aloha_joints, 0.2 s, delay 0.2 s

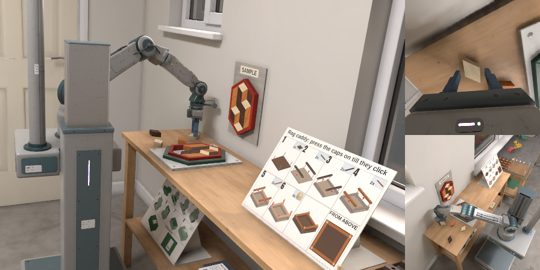R joints 55 59 -26 72 28 55 19, 285 -595 38, 1 0 -100, -96 27 -1, 57. Torso joints 482. Base. Camera -1525 225 585, 87 -42 -27, -41 -91 9
[0.962, 1.038, -0.456, 1.255, 0.495, 0.955, 0.334, 0.52, 0.482, 0.000, 0.000, 0.000]

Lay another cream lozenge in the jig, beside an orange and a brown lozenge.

[0.964, 1.046, -0.453, 1.254, 0.497, 0.947, 0.333, 0.52, 0.482, 0.000, 0.000, 0.000]
